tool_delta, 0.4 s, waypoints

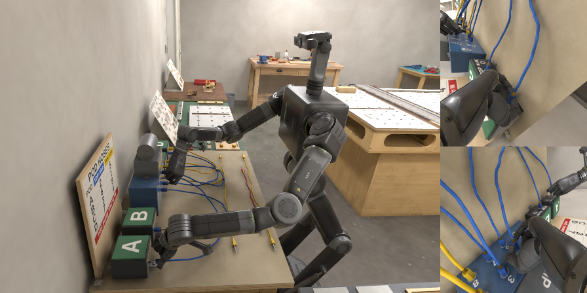R -196 690 1077, -59 80 14, 24 34 -91, 2, tips 20 34 106, 19 58 108, 7 45 62, -11 43 56, -22 42 51. L -163 752 669, -48 85 -22, 1 -25 -97, 3, tips 18 -34 106, 18 -58 108, 7 -46 62, -10 -44 55, -23 -42 51. Base. Camera 784, 2 43 90, 100 -5 0

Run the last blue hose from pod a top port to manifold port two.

R489497508501496500498t500511495i502489493m500500500r500500499l500500500 L486501507499491500497t501489495i502512492m500500499r500500500l500500500 B500500500
